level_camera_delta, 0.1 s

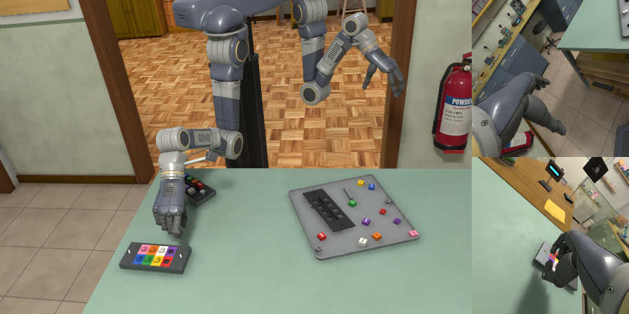R -227 711 746, -2 99 -14, -9 -14 -99, 10, tips 18 29 106, 18 64 108, 7 44 74, -10 40 66, -21 39 60. L 419 637 1274, 0 100 0, -73 0 69, 96, tips 15 12 123, 21 -106 124, 4 -106 125, -13 -107 122, -28 -104 102. Base. Camera 775, -7 55 83, 99 12 0

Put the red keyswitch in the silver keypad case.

R561500507502487499500t500499501i500500500m500500500r500500499l500500500 L500500500500500500500 B500500500
